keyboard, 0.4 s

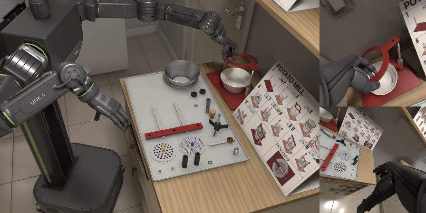R -145 725 670, 0 100 0, 97 0 -22, 81, tips 13 -10 103, 18 89 104, 3 90 105, -11 90 102, -24 88 86. L 305 835 1133, 3 97 -25, -93 -7 -37, 16, tips 12 -26 105, 20 -55 105, 5 -54 105, -8 -34 55, -18 -33 50. Base. Camera 1012, 0 70 71, 100 0 0

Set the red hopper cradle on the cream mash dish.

L> x16 thumb 1 -7 -3 index -1 4 -2 middle 0 3 -1
